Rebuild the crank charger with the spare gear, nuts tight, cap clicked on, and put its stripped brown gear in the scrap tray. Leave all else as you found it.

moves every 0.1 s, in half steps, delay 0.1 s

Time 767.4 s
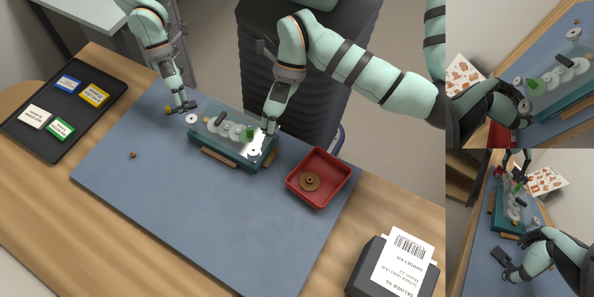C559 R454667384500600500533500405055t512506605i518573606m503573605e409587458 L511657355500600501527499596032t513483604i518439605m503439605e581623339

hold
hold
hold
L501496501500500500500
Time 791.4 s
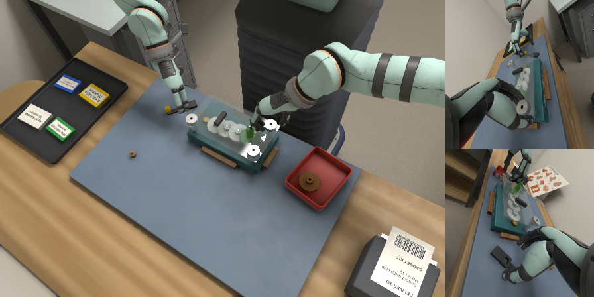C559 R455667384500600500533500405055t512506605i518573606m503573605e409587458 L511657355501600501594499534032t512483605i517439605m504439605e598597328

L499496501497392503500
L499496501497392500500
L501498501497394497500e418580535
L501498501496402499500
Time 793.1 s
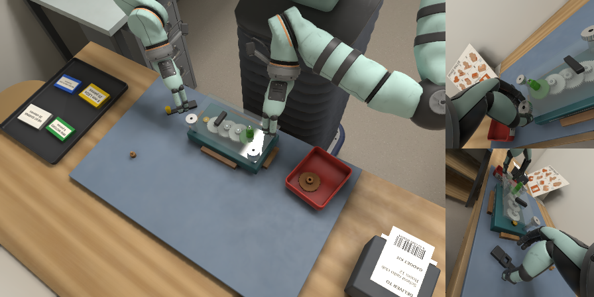C559 R454667384500600500533500405055t512506605i518573606m503573605e409587458 L510657355500600500523500597025t513480605i518442605m504445606e578620337

L503498503501578499500t500490498i499506499
L501496501501598501500t500491498e575426461
L501496501500606503500t500490498i500507499m500504499
L503496503500608503500t501489497i500509498
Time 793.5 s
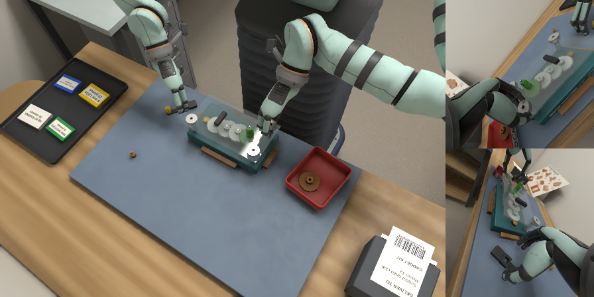C559 R455667384500600500533500405055t512506605i518573606m503573605e409587458 L510657355501600500580499560022t513478604i517442605m503444605e593607330

L503498503501608501500t501487496i500510497
L503498503503610500500t501486496i500511497m500506498
L503498506503608500500e481394474
L502496504503596500500t502486496i499512497
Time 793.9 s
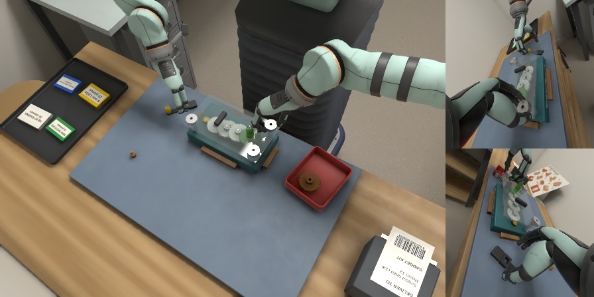C559 R455667384500600500532500405055t512506605i518573606m503573605e409587458 L510658355501600499598499480021t511477604i518443605m503443605e597588325

L501496499501582501500i499511497e454442487
L501496499500580500500e473506497
L501496501500592500500
L503496503503604500500
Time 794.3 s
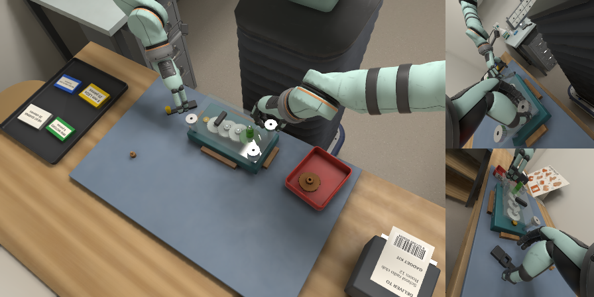C559 R454667384500600500533500405055t512506605i518573606m503573605e409587458 L510657355501600499573499431021t513477604i518443605m503444605e589584324

L501496501503608500500
L500496503500608500500
L502496504500606500500
L502496504500606500500e408496513
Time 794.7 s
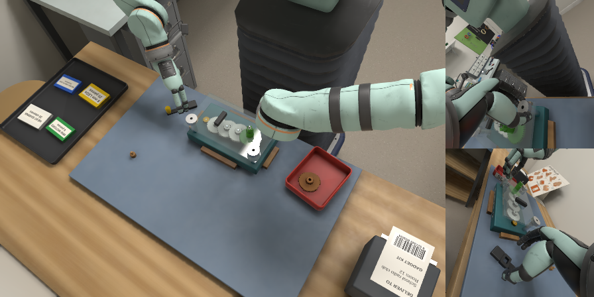C559 R454667384500600500533500405055t512506605i518573606m503573605e409587458 L510657354500600500499500400021t513477604i518443605m503445605e573589325

L503496503499608499500
L503496503497608500500
L503496503497606500500
L503496503497596500500
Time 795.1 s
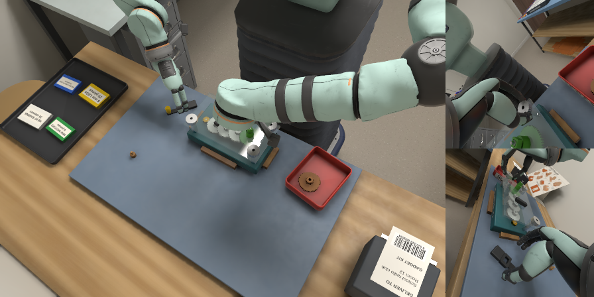C559 R454667384500600500533500405055t512506605i518573606m503573605e409587458 L510657355499600501426500433021t513478604i518443605m503445605e555588329

L504496501499556499500t499484495
L504496501499518499500
L504496501497502500500
hold
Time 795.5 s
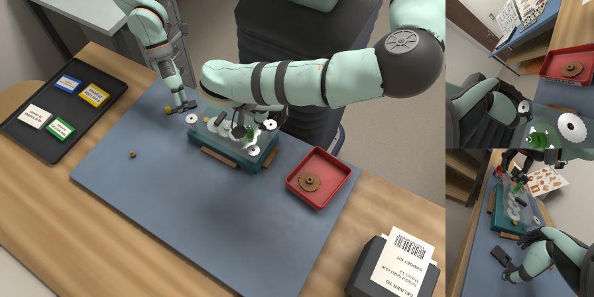C559 R454667384500600500533500405055t512506605i518573606m503573605e409587458 L510657355500600501407500463021t513478604i518443605m503445605e552587331

hold
R503506503t500503500i500499500m500498500 Lt499487497i500508498m501503499
R503516503t500506500i500496500m500495500 L503496503499494501500t500495499i500503499m500501499
R504522501 L504496501499456501500t500501500i500499500m500499500
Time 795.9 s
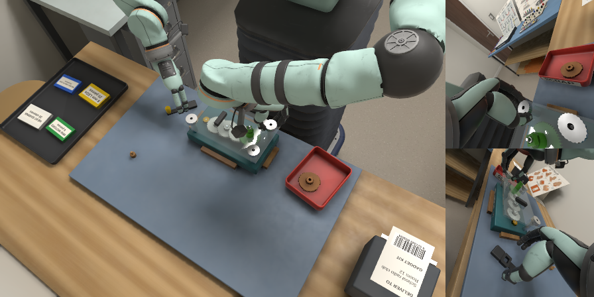C559 R454669384500600500533500405052t513508605i518572606m503572605e409589458 L510657355500600500408500461022t513478604i518443605m503445605e552587331

R504524501t500505500m500495500 L504496501500414500500t500501500i500499500
R504520501t500504500i500496500m500495500 L504496501500396500500t501501500i500498500m500498500
R503514500t500504500i500496500m500495500 L503498500500392500500t501501500i500497500m500497500e570506481
R503508500t500504500i500496500m500495500 L504498498501392501500t501503500i500497500m500496500
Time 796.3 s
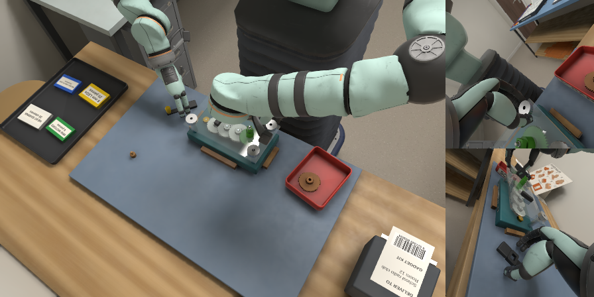C559 R454674384500600500533500405042t513513605i518568606m503566605e410593458 L510657355500600499448499414025t512481605i518442605m503444605e564588326

Rt500504500i500495500m500495500 L506498500501392501500
Rt500504500i500495500m500495500 L504498501500392500500m500497500e589496490
R501498501t500504500i500494500m500495500 L501498501501392501500t500501500
Rt500504500i500494500m500495500 L503498500500394503500
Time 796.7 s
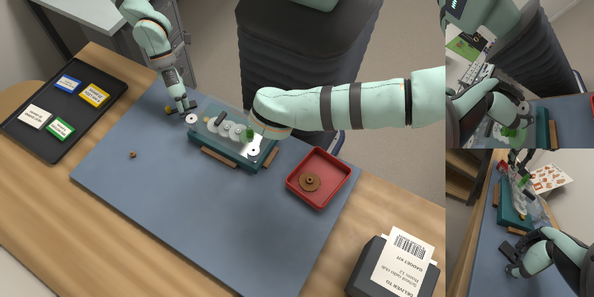C559 R455675384500600500533500405032t513517605i518563606m503560605e410593458 L510657355501600499528499404031t513483605i518439605m503440605e583587324

Rt500504500i500494500m500495500 L503498500499394501500
Rt500504500i500493500m500495500 L501498501499402501500t500499500
Rt500505500i500493500m500495500 L502496504500414503500
Rt500505500i500493500m500494500 L502496507503416503500
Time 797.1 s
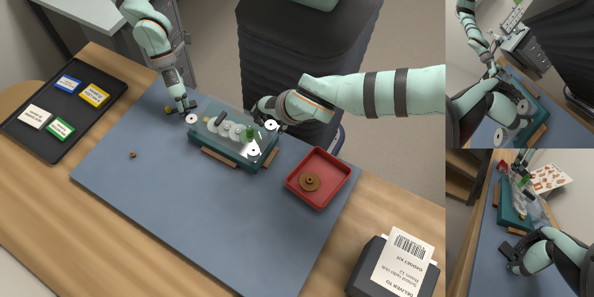C559 R455675384500600500533500405021t513522605i518555606m503554606e410593458 L510657354501600499590498457031t513483605i518439605m503439605e593582324

Rt499500500i500493500m500499500 L503498506501410501500
R501500501t500503499i500496499m500499499 L500496503499402501500
Rt500508498i500495498m500498499 L497496500497396503500
Rt501513496i500493497m500496498 L499496499496392504500
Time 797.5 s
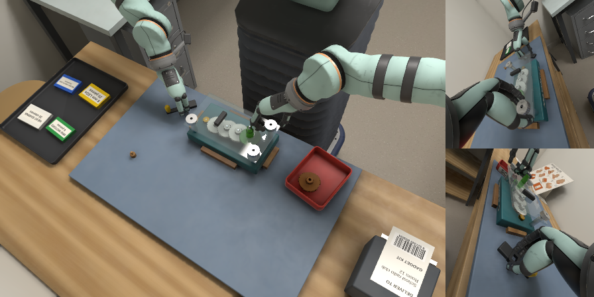C559 R455675384500600500532500405019t513521605i518553606m503553606e410593458 L511658355502600501596498528031t513482605i518439605m503439605e597597328

Rt501513496 L499494501497392503500
Rt501513497i500492497m501495498 L499494501497392503500
L500496503497394500500
Rt501512497i499491497 L500496503496406499500e424570541
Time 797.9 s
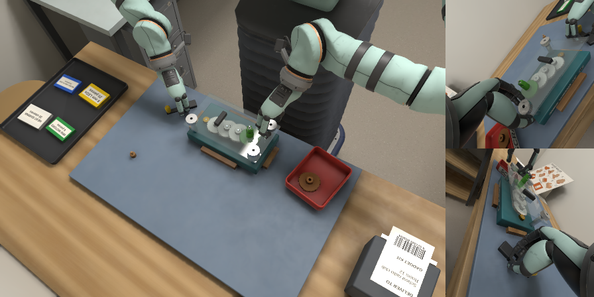C559 R455675384500600500532500405018t513523604i518553605m504553605e410593458 L511657355500600502545498589031t513482605i518439605m503439605e584616334

L497496503494446500500
hold
hold
hold
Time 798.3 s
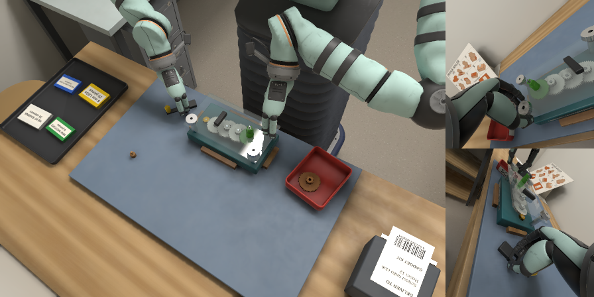C559 R455675384500600500533500405017t513523604i518553605m504553605e410593458 L510657355500600500522500597031t513482605i518439605m503439605e578620337

Lt500496500i500503500m500503500
Lt500495500i500505500m500505500
Lt500495500
Lt500495500i500505500m500505500
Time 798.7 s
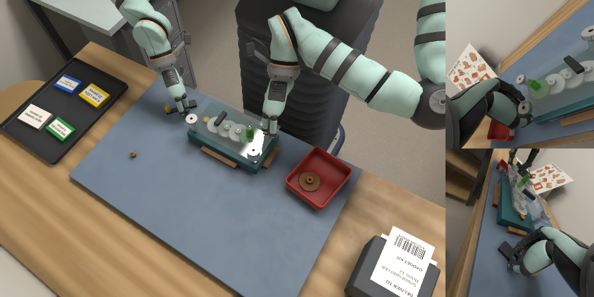C559 R455675384500600500533500405017t513523604i518552605m504553605e410593458 L510657355500600500522500597025t513479605i518442605m503442605e578620337

Lt500501500i499500500m500505500
L503498503500506500500t500501500
L504498501501540499500t500493498i500505498m501501499
L504498501501578499500t501484496i500512497m501504498
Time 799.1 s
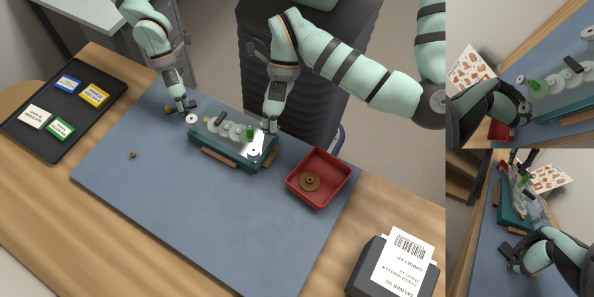C559 R455675384500600500533500405017t513523604i518552605m504553605e410593458 L510657355501600500535499594023t513479605i517442605m503445605e581619336

L501498501500596503500t502476492i500517495m501506497
L501496501500598503500t502476491i499517495m500508497e570422467
L501496501501598501500
L500496503501598501500
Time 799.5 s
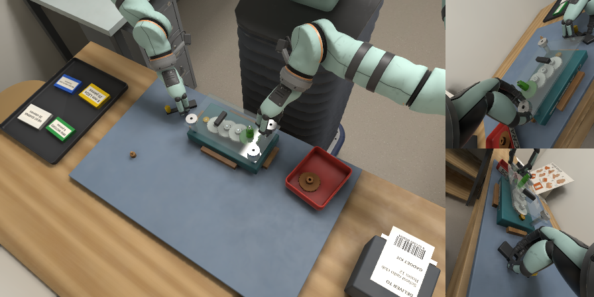C559 R455675384500600500533500405017t513523604i517552605m504553605e410593458 L510658355501600500584499554020t513476604i518443605m503445605e595604329

Rt502512497i500492498 L503496503501598501500
L503496503501596501500
L502496504501590501500
L503496503503584500500e450410480
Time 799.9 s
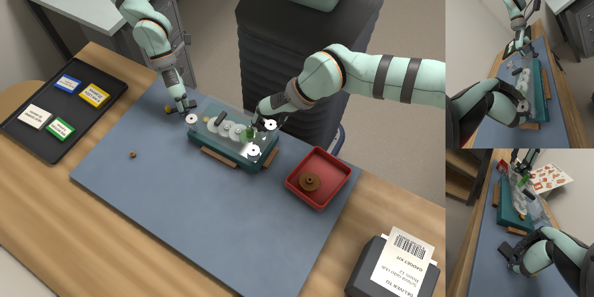C559 R455675384500600500533500405017t513522605i518552606m504552605e410593458 L510658355500600499599500483020t512476604i518443605m502445605e597587325

L501496499500582500500e451446487
L500496500497582500500
L500496503500588500500
L503496503501594499500
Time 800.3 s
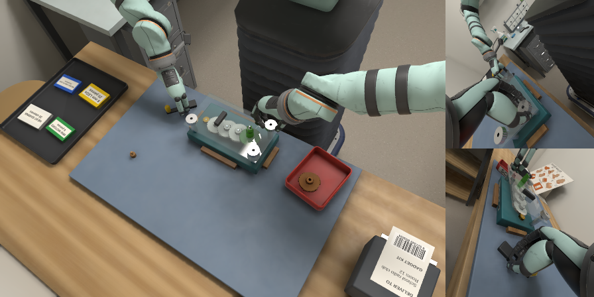C559 R455675384500600500532500405018t513522605i518552606m504552605e410593458 L510657354500600499563499422020t513476604i518443605m503445605e588583324

L502496504501598499500
L502496504500598500500
L502496504500596500500
L504496504499596499500e415498511
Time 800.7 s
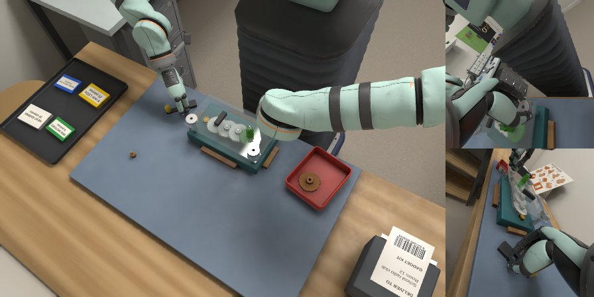C559 R455675384500600500533500405017t514522605i518552606m504552605e410593458 L510657355499600500494500400020t516477604i517443605m502446605e573588325

L504496504499578499500
L506496503499540499500
L504496501t495477491i500517494
hold
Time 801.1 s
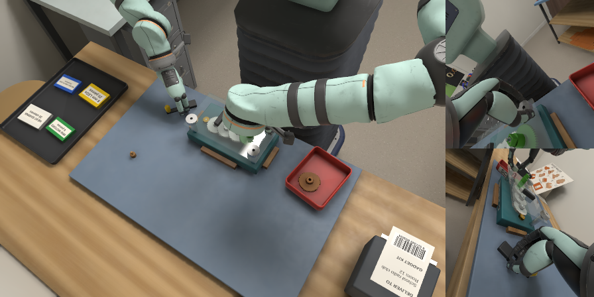C559 R455675384500600500533500405017t514522605i518552606m504552605e410593458 L510657355500600501460500408019t519477604i517444605m503447605e565587326

Lt493477492
Lt496487497i499508498m501504499
L501496501500502500500t500499500i499500500m500501500
Lt501501500i499498500m500499500
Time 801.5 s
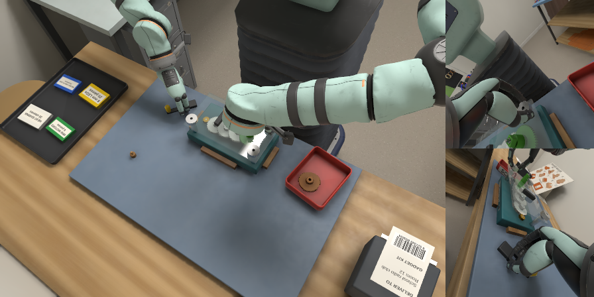C559 R455675384500600500532500405017t514522605i518552606m504552605e410593458 L510657355500600500459500409020t518478605i518444605m503446605e564587326

Lt501501500i500498500
Lt500501500i500498500m500498500
Lt500502500i500497500m500497500
L501496501499484501500t498508500i500492500m500490500
L503496503499448501500t496508500m501491500
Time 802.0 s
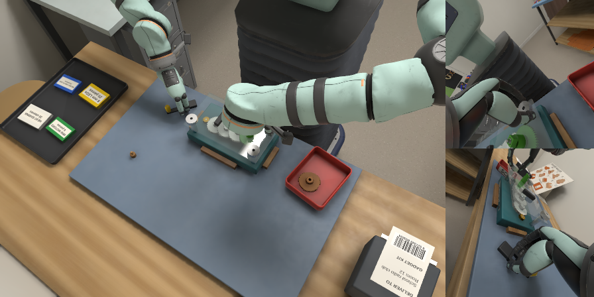C559 R455675384500600500532500405017t514522605i518552606m504552605e410593458 L510657355500600500461500408026t519480605i518441605m502443605e566587326

L503494503500422500500t495506500i500495500
L504494501500412500500e569494491
R501492501 L503494500501412501500t497501500
R501476501500502500500 L503494500501412501500
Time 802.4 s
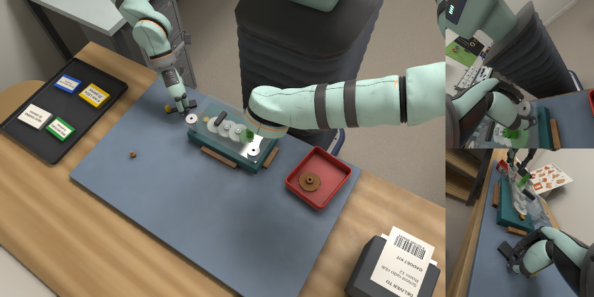C559 R455675384500600500532500405017t514522605i518552606m504552605e410593458 L510656355500600499518499402040t514487605i518435605m503435605e580586324

R506452497500504500500 L503494500501412501500e559476498
R515428492500506500500 L503494503500412500500
R526418484500508500500 L501494501499414501500
R539424473500506500500 L503492503500418503500e526476502
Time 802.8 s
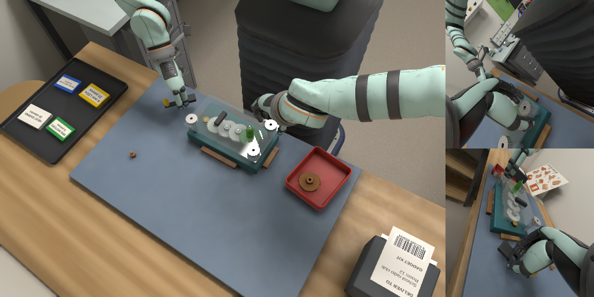C559 R458661382500600500528500404017t514522605i518552606m504552605e409586457 L510656354501600499580498441040t513487605i518435605m503435605e590578324

R550434464500506500500 L503490506503428503500e538518506
R564446455500506500500 L504480501503450503500e537526507
R573456448500506500500 L511470494499468501500
R577470444500508500500 L522464485499470501500
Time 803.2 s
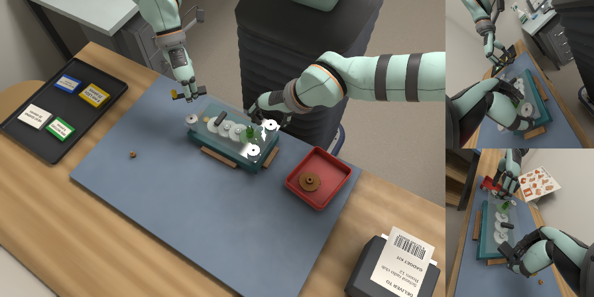C559 R469650374500600500524500403017t514522605i518552606m504552605e412584442 L511653354500600501597500475040t513487605i518435605m503435605e597580325

R582480442500508500500e540510398 L532460478499466501500
R584488442500506500500 L537460475500464500500
R580496444499506501500 L540462475500464500500
R571502451497508500500 L542464473500464500500
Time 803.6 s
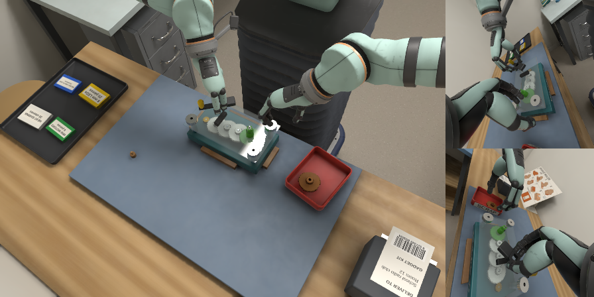C559 R489647359500600501518501402017t514522605i518552606m504552605e422587420 L519643348500600500600500505040t513487605i518435605m503435605e609576328

R558506461499508499500 L540466472500462500500
R539508473499506499500 L539468473500462500500
R522508485497506500500 L537472475499464499500
R510504495 L529480481499464499500
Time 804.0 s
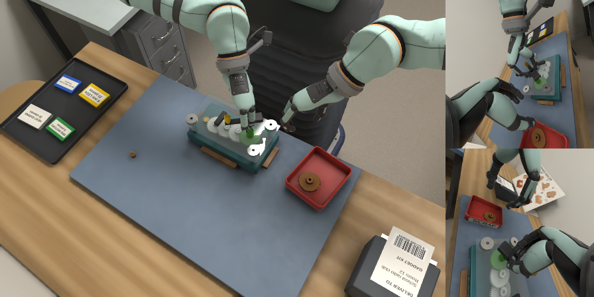C559 R498649351500600500512500401017t514522605i518552606m504552605e431591411 L528637341499600500594501533040t513487605i518435605m503435605e619570333

L518490489500466500500
L507494496500480500500
hold
L500498503
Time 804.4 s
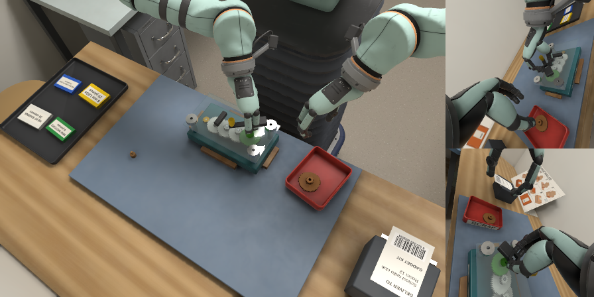C559 R499649351500600500512500401017t514522605i518552606m504552605e431592411 L531636339499600500588501548040t513487605i518435605m503435605e620570334

hold
hold
hold
R497496503 L497498503
R496496504 L496498504
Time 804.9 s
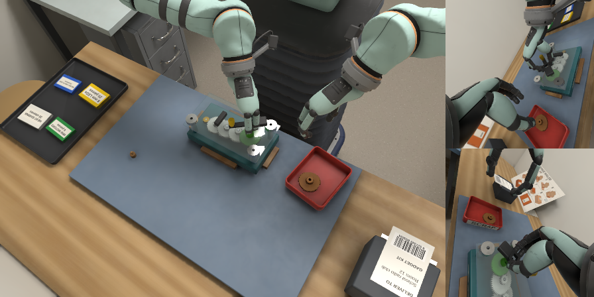C559 R498649351500600500512500401017t514522605i518552606m504552605e431592411 L530636339499600500588501548040t513487605i518435605m503435605e620570334

hold
hold
hold
R500498500500498500500
R500500497500494500500
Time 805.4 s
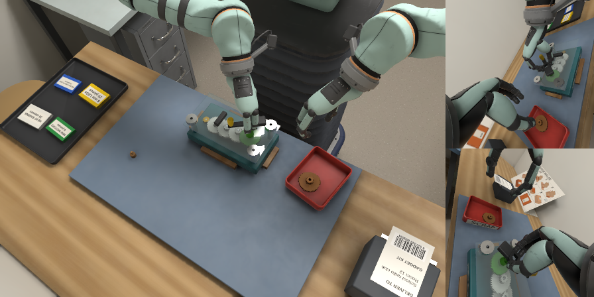C559 R498649351500600500513500401017t514522605i518552606m504552605e431592411 L530636340499600500588501548040t513487605i518435605m503435605e620570333

R500502497t502513497m499497499
R500504500
R499504501
R500506503
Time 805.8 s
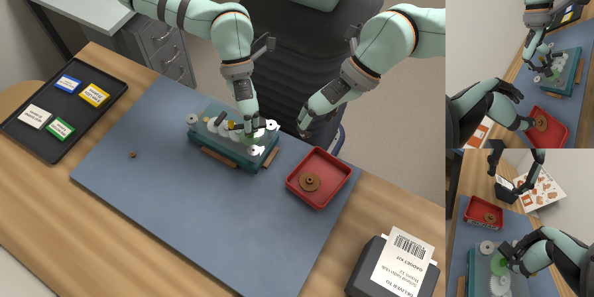C559 R498650350500600500515500401017t514522605i518552606m503552605e431592411 L530636340499600500588501548040t513487605i518435605m503435605e620570333

R500506503
R500506503
R499506504
R499506504
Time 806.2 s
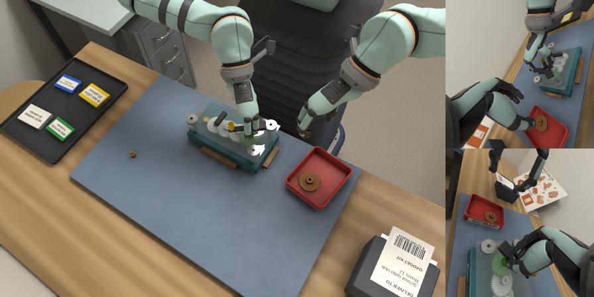C559 R498652351500600500515500401017t514523605i518552606m503552605e431594411 L530636340499600500588501548040t513487605i518435605m503435605e620570333

R500506503
R500506503
hold
R500500503t500513497
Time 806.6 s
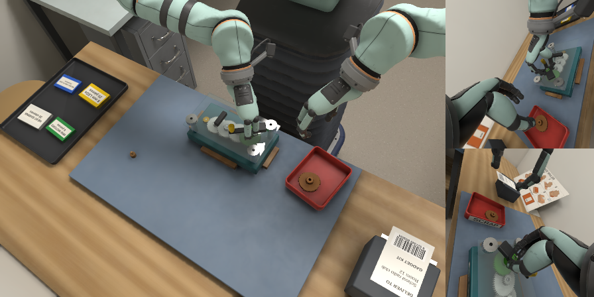C559 R498654351500600500515500401017t514523605i518552606m503552605e432595412 L530636340499600500588501548040t513487605i518435605m503435605e620570333

hold
hold
Rt500510497i500494498
Rt500504499i500498499m500499499
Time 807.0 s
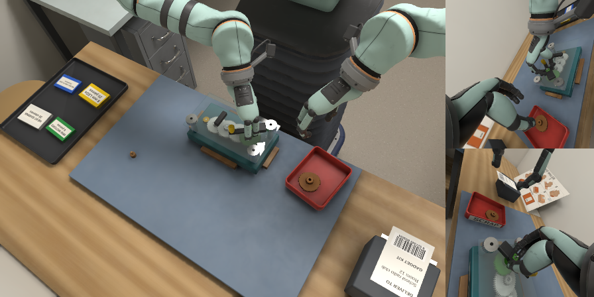C559 R498654351500600500515500401019t513522605i518553606m503553605e432595412 L530636340499600500588501548040t513487605i518435605m503435605e620570333

Rt500499500i500501500m500501500
Ri500501500
Rt500498500i500502500m500502500
R499494501t500498500i500502500m500503500
R499482501t500495500i500506500m500506500
R499468504t500491500i500511500m500511500
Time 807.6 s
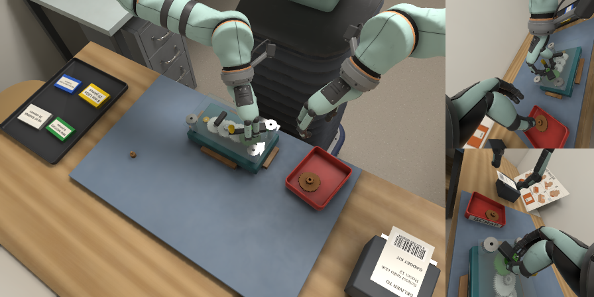C559 R498653350500600500515500401023t513520605i518555606m503555605e432594412 L530636340499600500588501548040t513487605i518435605m503435605e620570333

R493466510500502500500t500493500
R482468519500506500500t500496500m501506500
R459468535500508500500e464472532
R440470553500508500500e451470553
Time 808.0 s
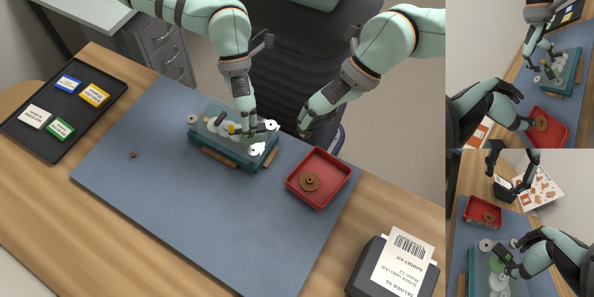C559 R494646354500600499511499401040t513513605i518566606m503565605e427589415 L530636339499600500588501548040t513487605i518435605m503435605e620570333

R429472565500508500500e442468571
R422472569500508500500
R417474571503508500500
R419478572503508500500
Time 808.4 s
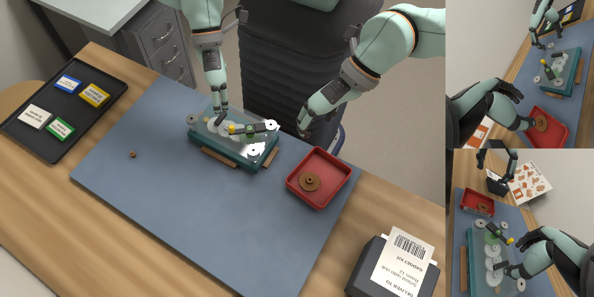C559 R477640369500600499505499400040t513513605i518566606m504565605e414582434 L530636340499600500588501548040t513487605i518435605m503435605e620570333

R420480571501508501500
R420480568501508501500
R427484563503510500500
R437488556501510499500
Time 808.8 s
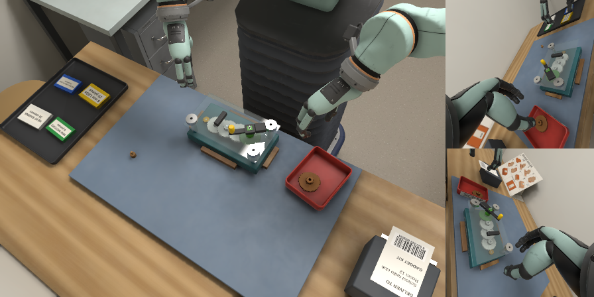C559 R460636383500600500498500400040t513513605i518566606m504565605e408574458 L530636340499600500588501548040t513487605i518435605m503435605e620570333

R453492541500508500500
R471496525501508501500
R488500513
hold
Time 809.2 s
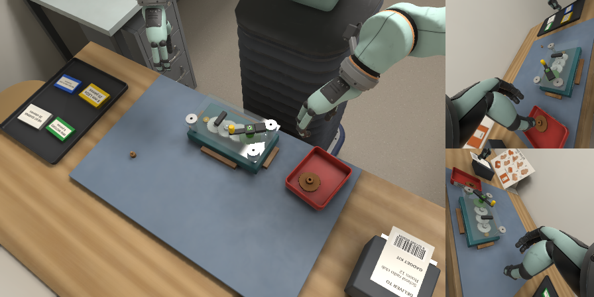C559 R452636389500600500493500400040t513513605i518566606m504565605e408571468 L530636340499600500588501548040t513487605i518435605m503435605e620570333

hold
hold
hold
hold
hold
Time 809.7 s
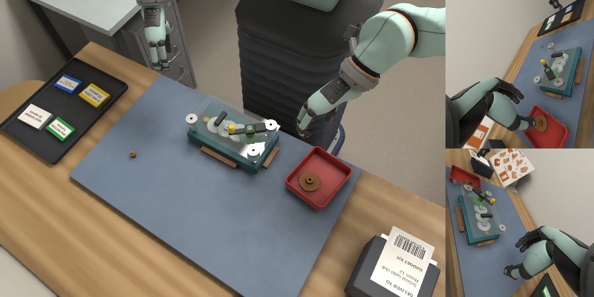C559 R452636390500600500493500400040t513513605i518566606m504565605e408571468 L530636340499600500588501548040t513487605i518435605m503435605e620570333

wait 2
B499500500
B497499500
B494498500
R503496503 B491497500
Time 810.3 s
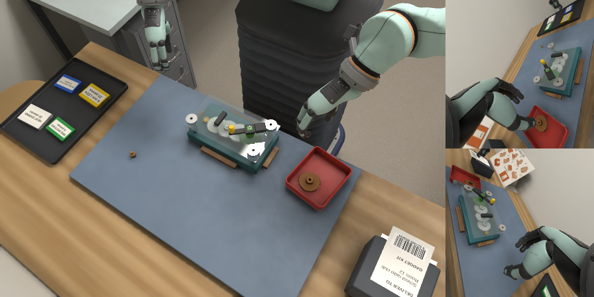C559 R453636390500600500493500400040t513513605i518566606m504565605e409571470 L530636341500600500588500548040t513487605i518435605m503435605e621570335

B489497500
B488497500
R500498503 B487496500
B488496500
